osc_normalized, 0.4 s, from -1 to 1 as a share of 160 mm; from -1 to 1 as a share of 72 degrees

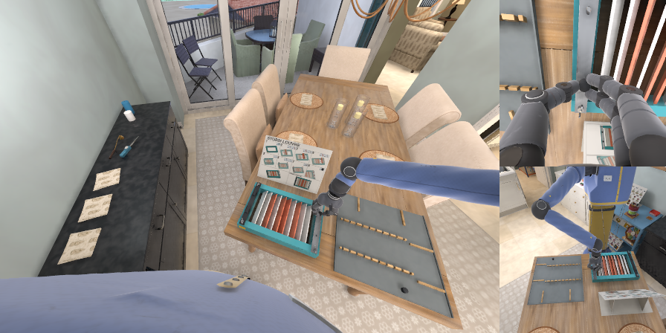R 655 -196 107, 0 0 -100, 1 100 0, 10, tips 0 -17 176, 15 16 178, -15 15 178. Base. Camera 131 21 975, 61 23 -76, 35 -94 -1

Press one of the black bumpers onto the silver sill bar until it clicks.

[0.017, -0.013, -0.043, 0.001, 0.000, -0.007, 1.00, 0.000, 0.000, 0.000, 0.000, 0.000, 0.000, 0.000, 0.000, 0.000, 0.000, 0.000, 0.000]
